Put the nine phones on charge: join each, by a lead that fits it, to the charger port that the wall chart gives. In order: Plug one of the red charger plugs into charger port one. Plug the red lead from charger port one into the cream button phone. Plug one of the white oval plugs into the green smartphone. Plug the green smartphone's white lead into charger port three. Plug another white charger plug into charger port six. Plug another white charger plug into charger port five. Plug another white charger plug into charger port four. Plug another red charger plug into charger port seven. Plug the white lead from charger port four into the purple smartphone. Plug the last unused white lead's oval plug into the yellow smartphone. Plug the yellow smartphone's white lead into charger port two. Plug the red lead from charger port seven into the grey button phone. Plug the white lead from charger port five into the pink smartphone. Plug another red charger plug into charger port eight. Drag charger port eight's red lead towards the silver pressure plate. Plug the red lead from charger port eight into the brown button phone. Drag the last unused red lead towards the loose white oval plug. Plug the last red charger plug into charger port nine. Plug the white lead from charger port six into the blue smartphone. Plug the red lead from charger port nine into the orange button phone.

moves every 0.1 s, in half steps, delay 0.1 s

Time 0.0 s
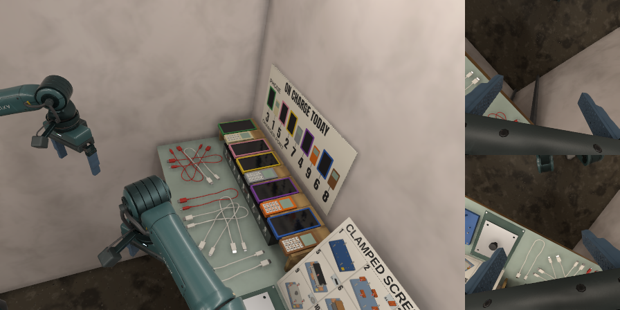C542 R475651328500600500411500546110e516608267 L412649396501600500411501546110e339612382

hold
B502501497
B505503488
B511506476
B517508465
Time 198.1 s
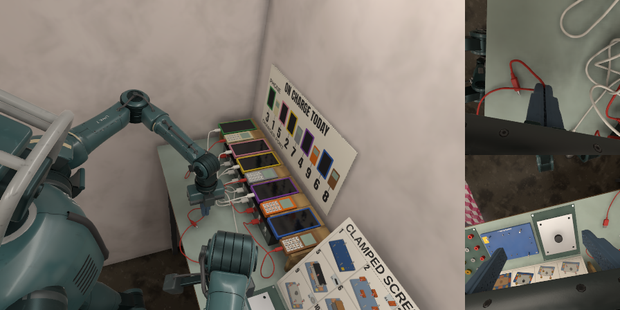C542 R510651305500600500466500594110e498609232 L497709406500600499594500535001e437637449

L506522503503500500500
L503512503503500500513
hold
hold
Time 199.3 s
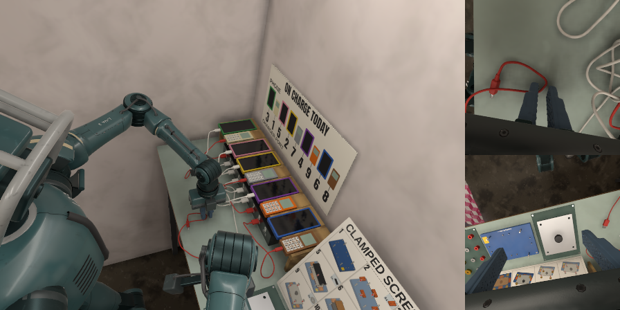C542 R510651305500600500466500594110e498609232 L498713406500600500594500535014e438638449

L500474497496486499505
L506450489492468494500
L512430475487454493505
L519436451486446491500
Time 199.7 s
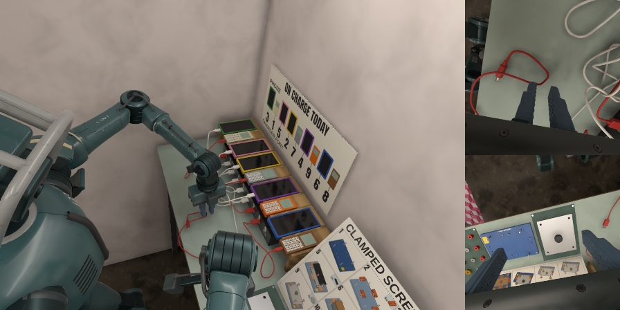C542 R510651305500600500466500594110e498609232 L499702403504600494584500555023e436635450

L528452428487444490503e527482485
L534472417489444488500e540484475
L537488412489442486500e549488467
Re499498499 L537498409490442487500e554500461
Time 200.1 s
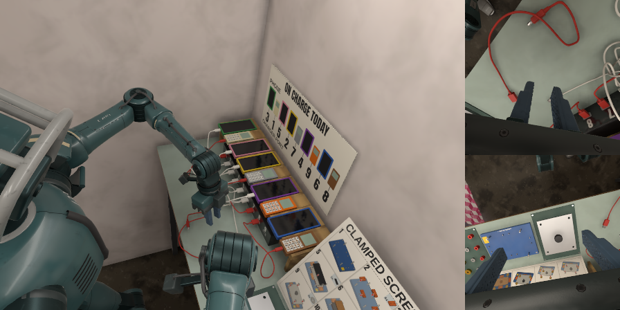C542 R510651305500600500466500594110e498610232 L505696386517598490552499585026e444632445

L537502409492444486500e560504456
L531520417493444484500e560508447
L527534433496448484503e553518449
L518532458497462489500
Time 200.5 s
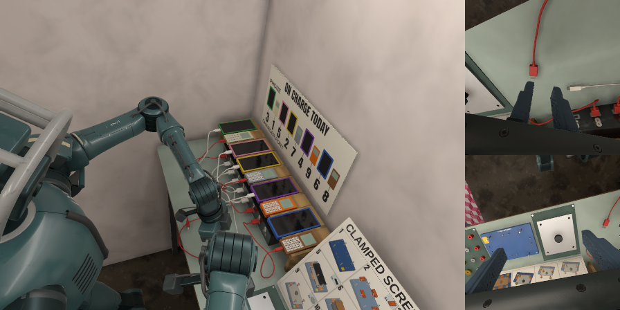C542 R510651305500600500466500594110e498609232 L512699368531595496513500599029e457634434

L507522482499478493500
L500512497
hold
L500500500
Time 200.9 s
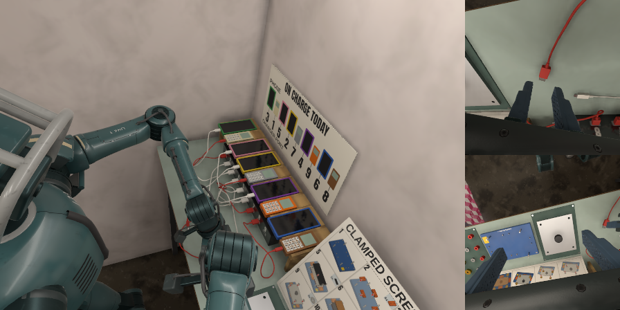C542 R510651305500600500466500594110e498608232 L513702365534594499503500600029e459636431

hold
L500502500
L500508500
L500520503500502500500
L500536503500504500500
L500548503500504500500
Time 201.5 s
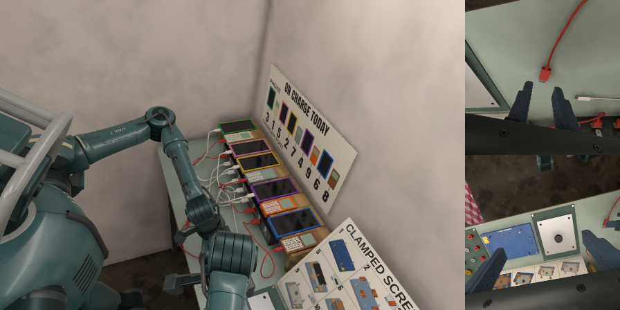C542 R510651305500600500466500594110e498608232 L513705365534594498505500600029e459639431

L500542500
L500528500500502500500
L500516500
L499508499
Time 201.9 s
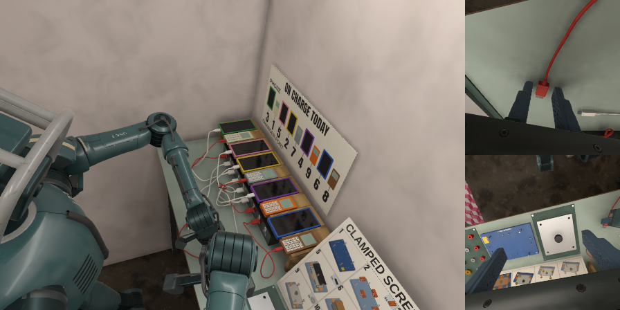C542 R510651305500600500466500594110e498608232 L514713366534594498506500600029e459642431

hold
L500502500500500500478
hold
hold
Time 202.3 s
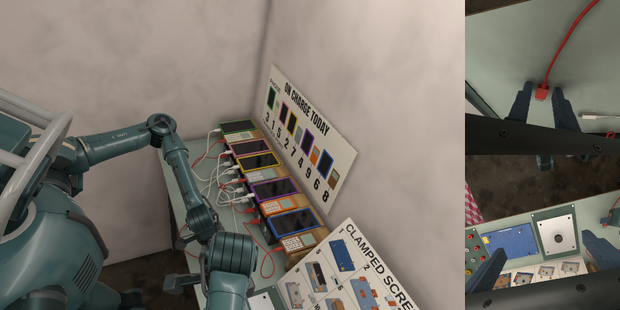C542 R510651305500600500466500594110e498608232 L514714366534594498506500600022e459643431

hold
hold
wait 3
L500496500
L500484500500498500500e500482503
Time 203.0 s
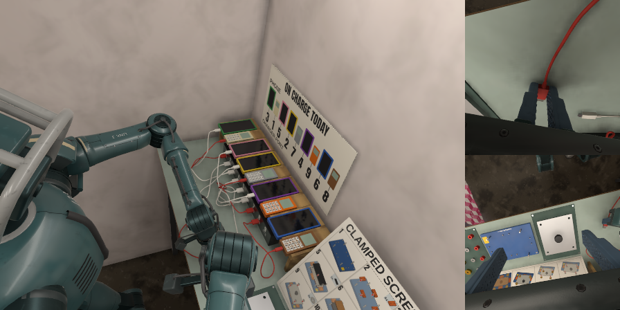C542 R510651305500600500466500594110e498608232 L513714366534594498507500600015e459643431

L503456503500492500500
L507436507500486500500
L524432527500480500500
L540442547500474500500
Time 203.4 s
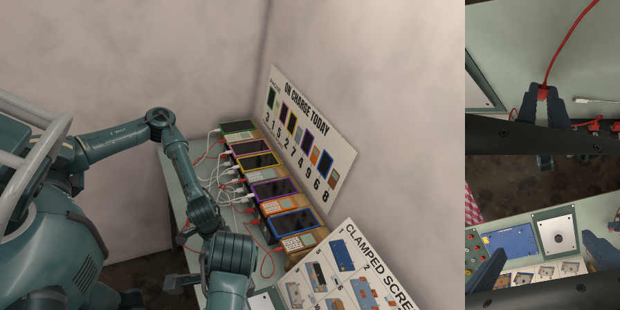C542 R510651305500600500466500594110e497608232 L516702368534594501497500600015e459636432

L555466563500472500500
L564496569500472500500e500498500
L565524565500472500500e507512493
L559546552500474500500e516524482
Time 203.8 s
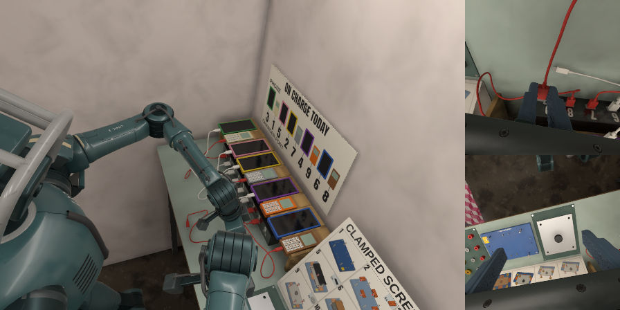C542 R510651305500600500466500594110e498608232 L527698381533594507478500597015e458634432

L547552535501480499500
L532544516501490499500
L518526507
L510514504
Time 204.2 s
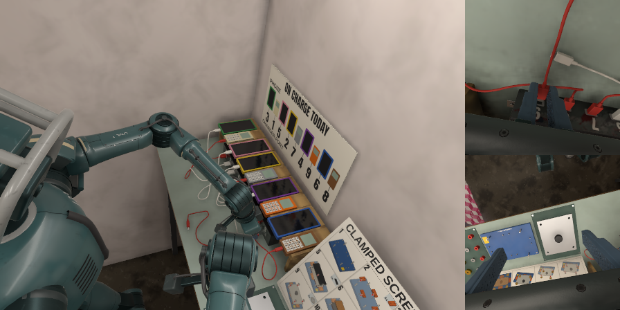C542 R510651305500600500466500594110e498608232 L537708387532594511466500594015e462640428

hold
hold
hold
L500500500
hold
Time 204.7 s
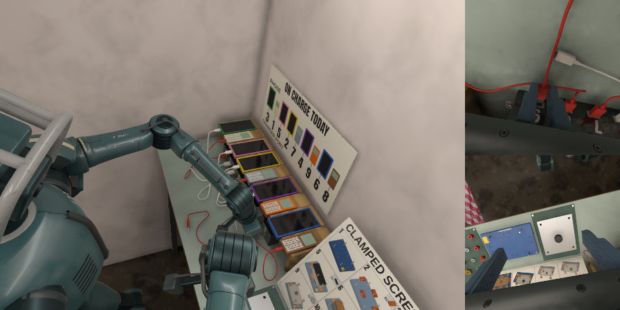C542 R510651305500600500466500594110e498608232 L538709387532594511466500594015e462641427

L501500501
L504500501
L507500502501500501500
L510500502
L510500504501500501500
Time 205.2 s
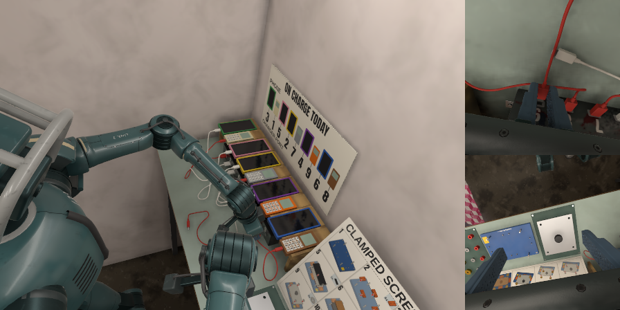C542 R510651305500600500466500594110e498608232 L539709388532594512466499594015e463641426

L510500504
L510500504
L511502506
L513502504
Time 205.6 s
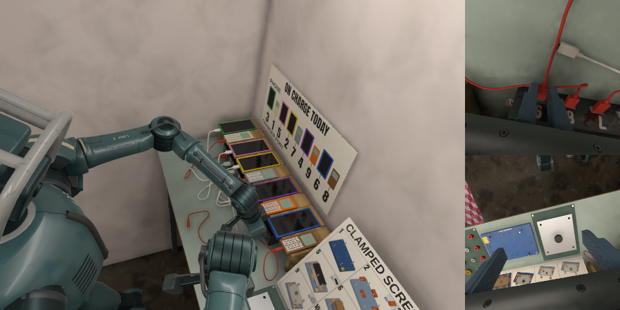C542 R509651305500600500466500594110e497608232 L540709388531594512466499594015e464641425

L515502507
L515502507
L520502509
L520502509
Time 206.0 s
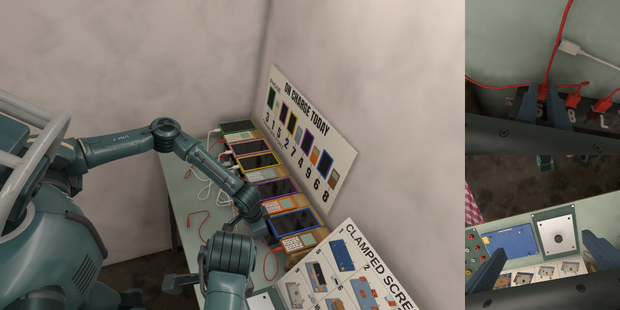C542 R509651305500600500466500594110e497608232 L541709389530595512466499594015e464642424

L515502507
hold
hold
L508502503500500497500
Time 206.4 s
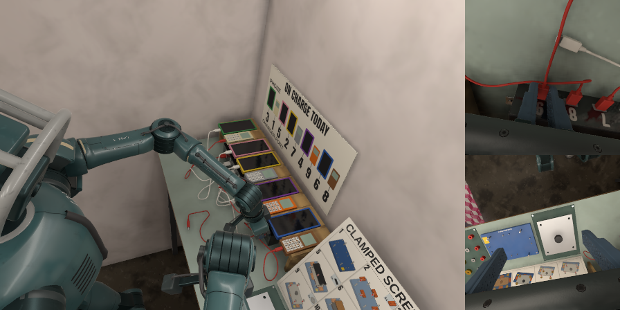C542 R509651305500600500466500594110e497608232 L542709389529595512466499594015e465642424

L501500501500500500512
L500500500
hold
hold
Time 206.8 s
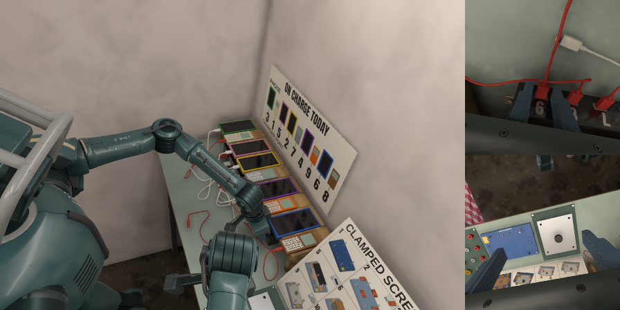C542 R510651305500600500466500594110e498608232 L542709389529595512466499594027e465642424

hold
L497496500
L493486498500502500500
L490472496499518501500
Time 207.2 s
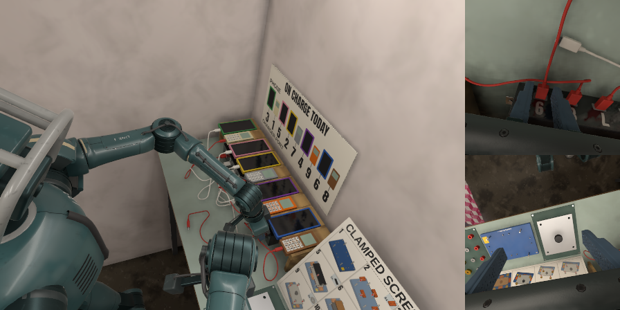C542 R510651305500600500466500594110e498608232 L542708389529595512466499594027e464642424

L487460496499538504500e487474521
L485458495498562507500
L480460497498582510497
L477464500501592510500
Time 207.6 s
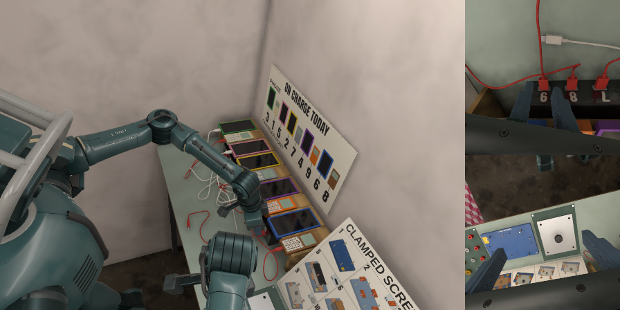C542 R510651305500600500466500594110e497608232 L538698388527596498511499599024e460637430

L473470498503594509500
Re501500501 L468476498504596510500e491492511
L465482501506596509500e491492508
L463492502507594507500e496496504
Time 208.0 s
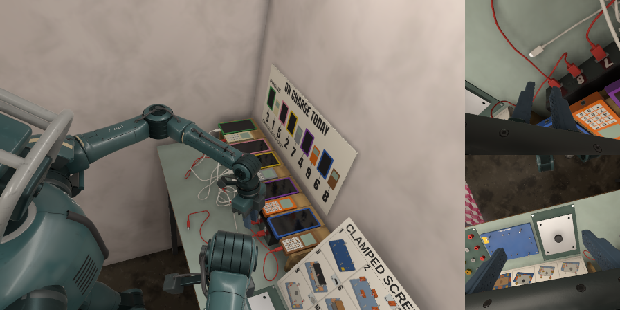C542 R510651305500600500466500594110e498608232 L531693388514598486574499567024e457636433

L462502501508590506500
L475506500506564503500
L487506501503536503500
L496504501501516501500
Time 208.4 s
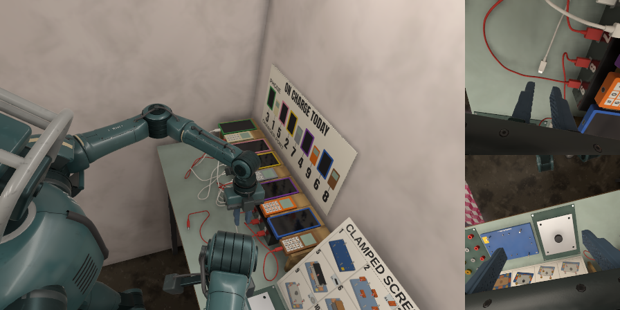C542 R510651305500600500466500594110e498608232 L525693388504599486597500526024e457636433

hold
hold
L500510500500500500500
L500522500
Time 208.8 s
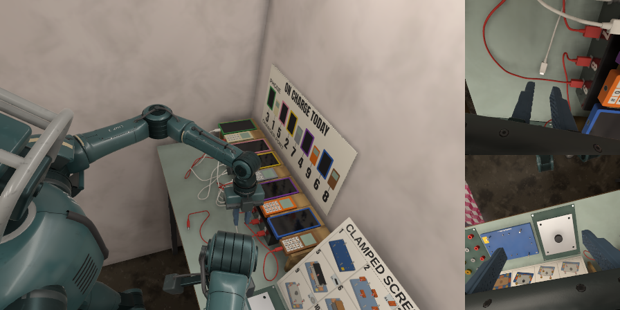C542 R510651305500600500466500594110e498608232 L525694388503599486598500521024e457637433

L500544500
L500560500503502500500
L500566500e504524493
L500562500
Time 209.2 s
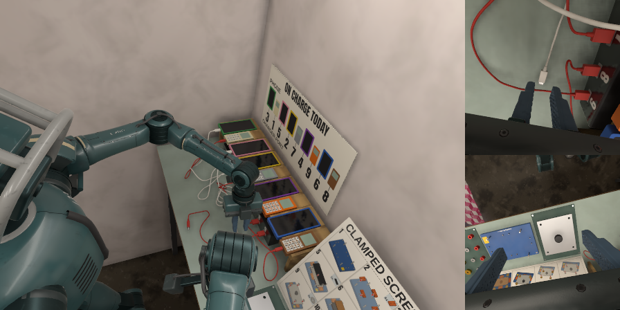C542 R510651305500600500466500594110e498608232 L525705388503599487598500520024e458641433

L500548500
L499532501
L499516501
L500508500
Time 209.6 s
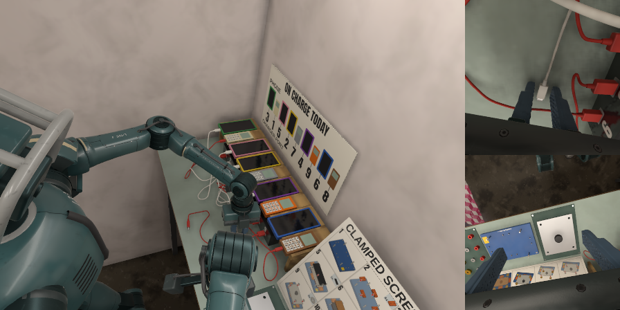C542 R510651305500600500466500594110e498609232 L525714388503599487598500520024e458646431

hold
L500504500500500500476
hold
hold
hold
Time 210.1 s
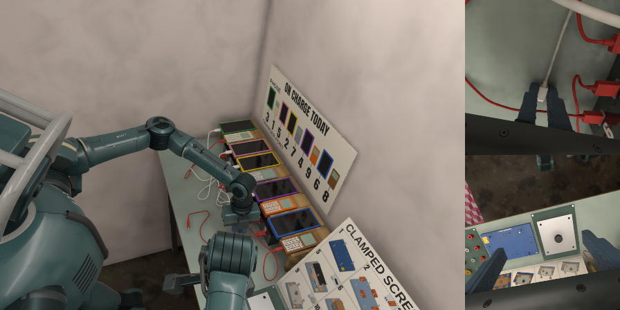C542 R509651305500600500466500594110e498609232 L525714388503599487598500520012e458646431

hold
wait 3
L500502503
L500498506
L497490508
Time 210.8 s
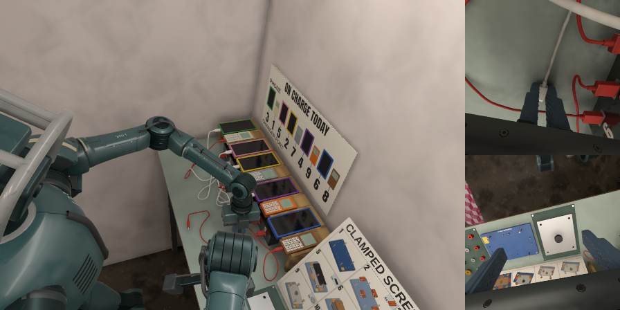C542 R510651305500600500466500594110e498609232 L525714389503599487598500520011e458646432

L497478508500496500500
L500462506500476500500
L501450501500454500500
L504444496500434500500e496466507
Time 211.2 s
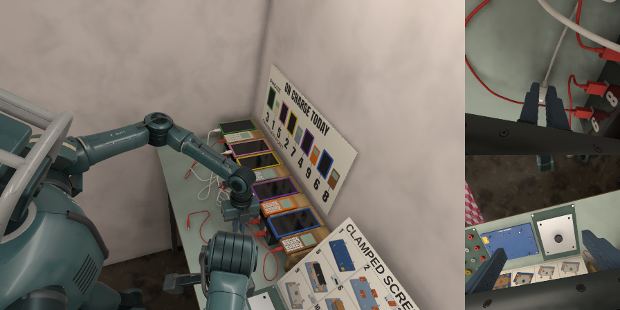C542 R510651305500600500466500594110e498609232 L524708390505599487594500533011e457644433

L507442490500418500500e501462501
L514444483500412500500e510466490
L519450476499410501500e517468480
L526456472500410500500
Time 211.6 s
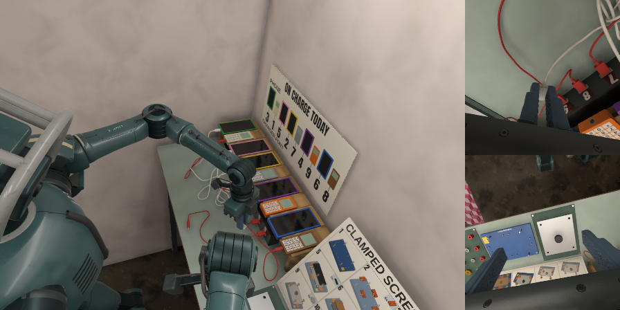C542 R510651305500600500466500594110e498609232 L527696387511599493557500582011e457637434

L533468468500410500500
L542484468500410500500
L544502474500416497500
L541512488500436497500e528498454
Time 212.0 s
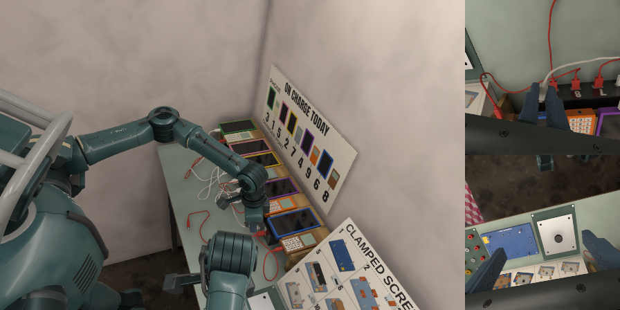C542 R510651305500600500466500594110e498609232 L536690380514599503485499599011e466632421

L535516499499458499500
L524510505500480500500
L511506503
hold
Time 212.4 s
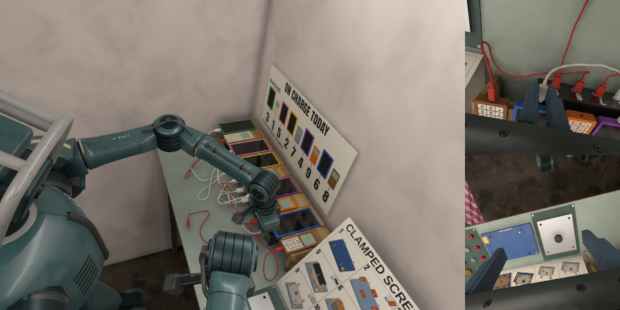C542 R510651305500600500466500594110e498609232 L541693380513599505466499594011e469633416

hold
hold
L501500501500498500500
L503500503
L504500504497500500500
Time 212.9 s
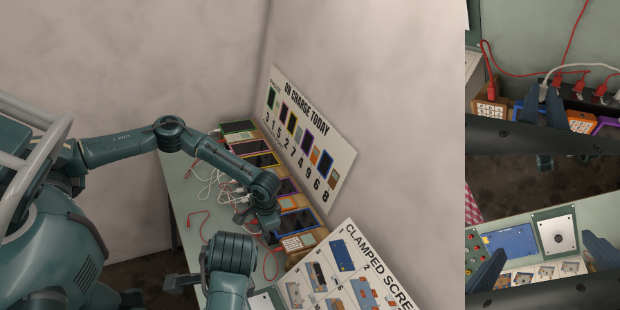C542 R510651305500600500466500594110e498609232 L541693380513599505465499594011e469633415

L504500504
L507500504
L510500504
L510500504
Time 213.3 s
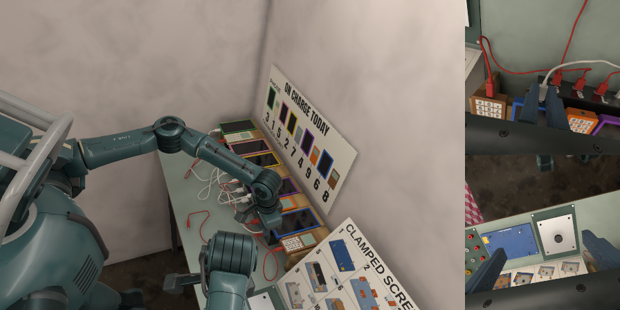C542 R510651305500600500466500594110e498609232 L543693381513599504466501594011e469633415

L510502504
L510502504
L513504507
L515504507
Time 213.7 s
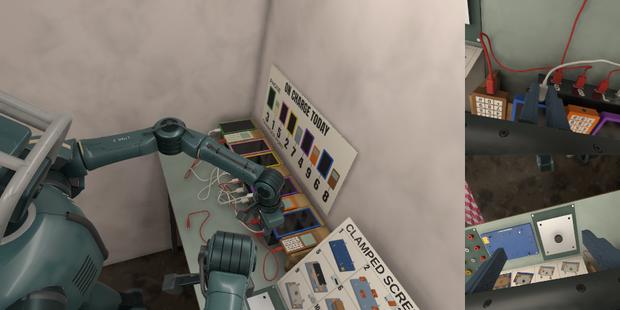C542 R509651305500600500466500594110e498609232 L544693381512599504466501594011e470634414

L517504509
L517504509
L515504507
L517504509
